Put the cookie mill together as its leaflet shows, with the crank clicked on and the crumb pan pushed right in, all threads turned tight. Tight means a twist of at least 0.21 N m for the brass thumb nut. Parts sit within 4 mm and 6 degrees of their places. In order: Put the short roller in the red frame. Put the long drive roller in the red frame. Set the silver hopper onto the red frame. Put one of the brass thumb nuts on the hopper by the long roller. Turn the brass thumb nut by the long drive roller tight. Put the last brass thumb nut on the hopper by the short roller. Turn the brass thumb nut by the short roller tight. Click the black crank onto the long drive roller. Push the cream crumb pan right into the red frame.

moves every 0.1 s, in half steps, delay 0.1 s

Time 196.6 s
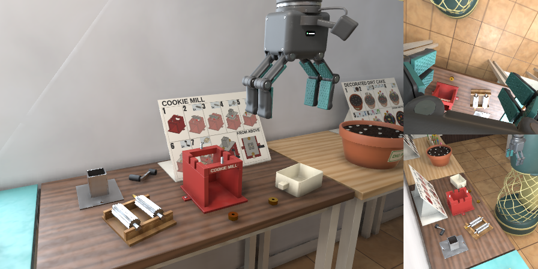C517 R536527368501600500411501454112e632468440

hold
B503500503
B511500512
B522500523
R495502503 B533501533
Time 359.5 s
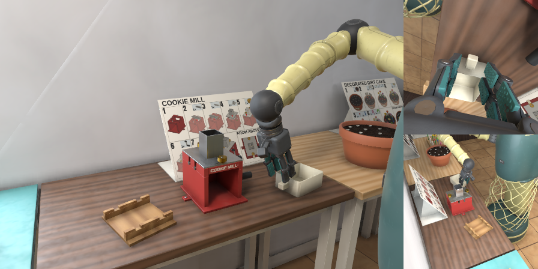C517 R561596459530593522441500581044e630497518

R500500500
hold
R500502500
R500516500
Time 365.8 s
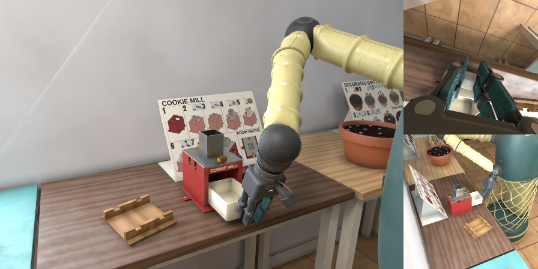C517 R530605418483592534410500456021e582497497

R471500557e535498520
R473500556e532496518
R475500553e530500518
R480500541
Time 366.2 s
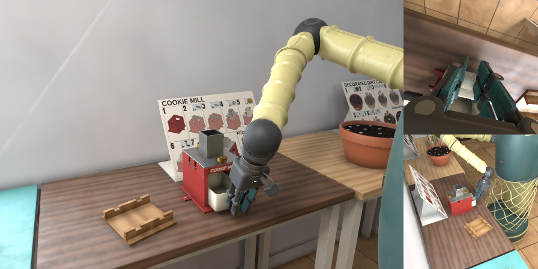C517 R524605430483593534410500456021e590497502

R485500532
R489500522
R491500516
R494498513
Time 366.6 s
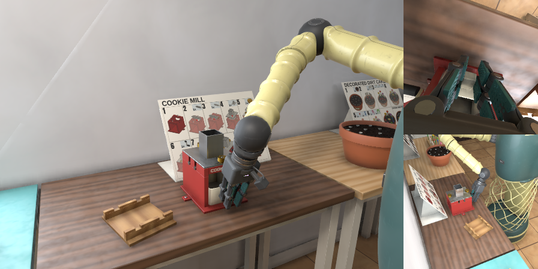C517 R520606438483592534410500456021e594497505

R495498512
R496500507
hold
hold
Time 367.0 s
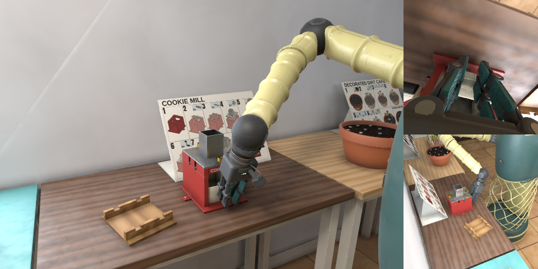C517 R519605440483593534410500456021e595497505

R499502504502500501519
R499500502
R500500500
hold
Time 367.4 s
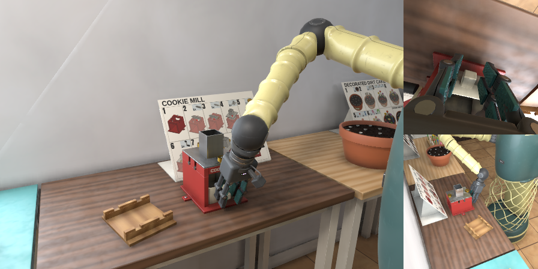C517 R519606440483592534410500456041e595497505

hold
hold
hold
R508488485
R515472471
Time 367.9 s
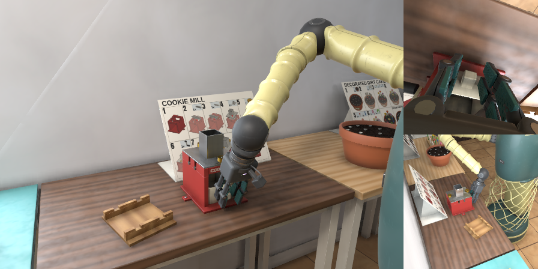C517 R520605440483592534410500456040e594496505

R516452464e499476492
R517436462501500498540
R519430463500500497540
R517430462498500499540
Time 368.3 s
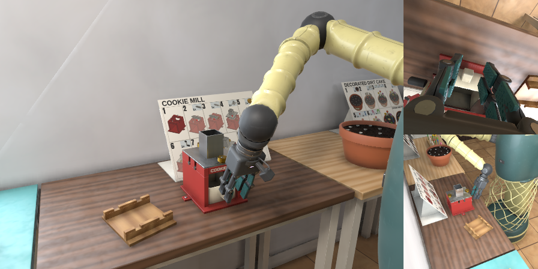C517 R523596433483592535410500456041e594490503

R513438467500500500540
R511452475500500500530
R506474487
hold
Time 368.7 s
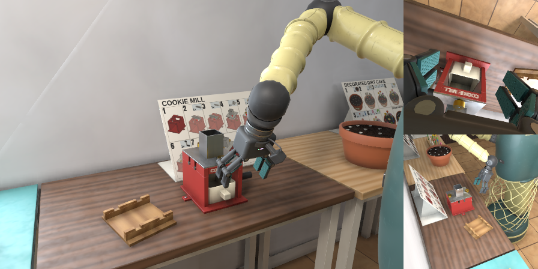C517 R527581426483592535410500456112e596480499

R499500502
hold
hold
hold
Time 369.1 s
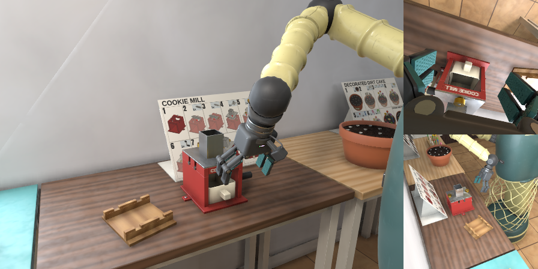C517 R527581426483592534410500456112e596480499

hold
hold
hold
hold
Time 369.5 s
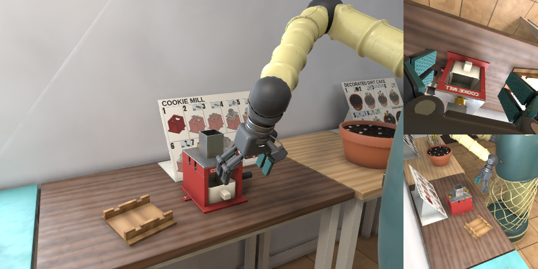C517 R527581426483592534410500456112e596480499

hold
hold
hold
hold
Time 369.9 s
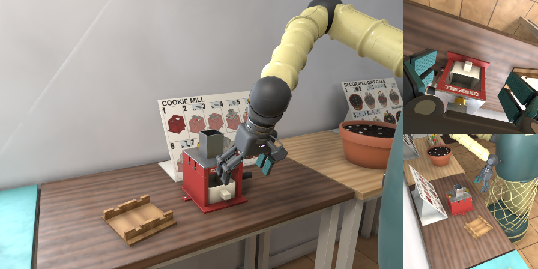C517 R527581426483592534410500456112e596480499

done
